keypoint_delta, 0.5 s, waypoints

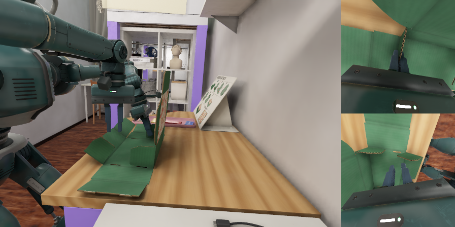R -155 170 520, 0 100 0, -96 0 -27, 19. L -71 251 723, 35 93 -3, -9 0 -100, 3. Base. Camera 285, 1 23 97, 100 -5 0

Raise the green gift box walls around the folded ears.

R473505484502500488499500512 L501505499496502498497502507 B500500500
